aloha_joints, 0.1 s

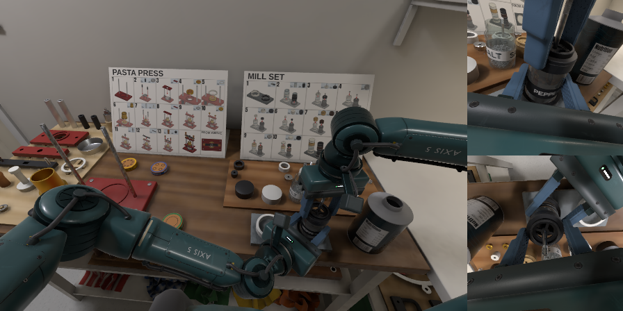R joints 84 74 -87 132 -93 89 68, 329 -275 105, 0 0 -100, 16 99 0, 55. L joints 72 -10 -122 95 -31 -50 -64, 329 -275 55, 42 -89 -17, -90 -43 1, 51. Torso joints 336. Base. Camera 112 -22 493, 74 -20 -64, -26 -97 0
[1.263, -0.169, -2.129, 1.655, -0.541, -0.867, -1.119, 0.46, 1.465, 1.283, -1.524, 2.307, -1.628, 1.552, 1.184, 0.50, 0.336, 0.000, 0.000, 0.000]

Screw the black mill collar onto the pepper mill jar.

[1.268, -0.169, -2.128, 1.657, -0.532, -0.867, -1.124, 0.37, 1.501, 1.285, -1.560, 2.307, -1.621, 1.542, 1.681, 0.41, 0.335, 0.000, 0.000, 0.000]
